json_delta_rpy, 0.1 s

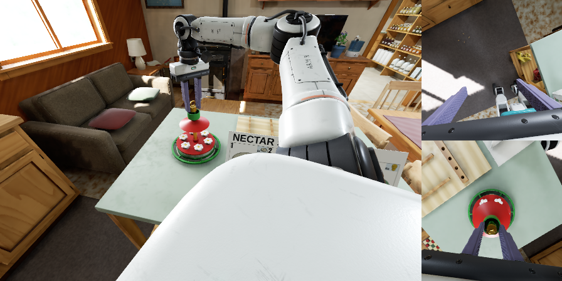R 442 -550 220, 0 0 -100, 44 90 0, 37. L 464 177 409, 0 0 -100, 0 -100 0, 128. Base. Head -62 40. Camera 110 -75 526, 36 -68 -64, -88 -47 0

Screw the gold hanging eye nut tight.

{"right": {"grip": 0.03}}
